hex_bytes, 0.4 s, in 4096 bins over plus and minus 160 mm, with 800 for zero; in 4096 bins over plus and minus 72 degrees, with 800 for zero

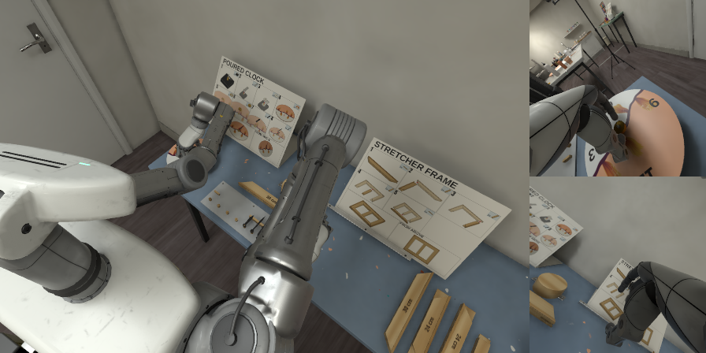R 145 812 367, 32 85 41, 50 -53 69, 41, tips 12 11 130, 16 90 132, 6 47 80, -11 44 72. L -302 954 766, 0 100 0, 70 1 72, 16, tips 16 -28 122, 17 -74 123, 7 -47 80, -11 -44 71. Base. Camera 1004, 0 82 57, 100 1 0

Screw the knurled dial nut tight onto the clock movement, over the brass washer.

8008008008008008009A28008008008008008008008008008008008007F97F981B800800800EEC8087E78018108497FF800800800800800800800800800
